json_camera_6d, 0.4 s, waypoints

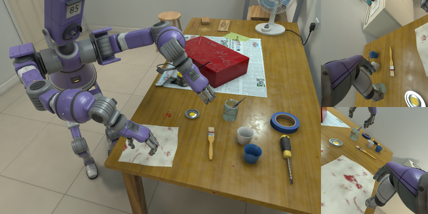R -67 149 916, 9 74 66, 98 4 -18, 62, tips 15 8 125, 21 85 126, 4 86 125, -12 86 122. L 163 -47 981, 38 44 81, -54 -61 58, 62, tips 15 -9 124, 21 -85 126, 4 -86 125, -12 -87 122. Camera 767, -6 -77 -63
{"right": {"position": [-0.067, 0.149, 0.916], "rotation": [0.160, -0.667, 0.728, 0.983, 0.042, -0.178], "gripper": 0.062, "thumb": [0.015, 0.008, 0.125], "index": [0.021, 0.085, 0.126], "middle": [0.004, 0.086, 0.125], "ring": [-0.012, 0.086, 0.122]}, "left": {"position": [0.163, -0.047, 0.981], "rotation": [-0.753, 0.658, -0.005, -0.537, -0.609, 0.584], "gripper": 0.062, "thumb": [0.015, -0.009, 0.124], "index": [0.021, -0.085, 0.126], "middle": [0.004, -0.086, 0.125], "ring": [-0.012, -0.087, 0.122]}}

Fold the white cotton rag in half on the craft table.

{"right": {"position": [-0.062, 0.159, 0.926], "rotation": [0.160, -0.666, 0.728, 0.983, 0.041, -0.178], "gripper": 0.063, "thumb": [0.015, 0.008, 0.125], "index": [0.021, 0.085, 0.126], "middle": [0.004, 0.086, 0.125], "ring": [-0.012, 0.086, 0.122]}, "left": {"position": [0.064, -0.022, 1.013], "rotation": [-0.577, 0.701, -0.420, -0.796, -0.366, 0.483], "gripper": 0.062, "thumb": [0.015, -0.008, 0.124], "index": [0.021, -0.085, 0.126], "middle": [0.004, -0.086, 0.125], "ring": [-0.012, -0.086, 0.122]}}
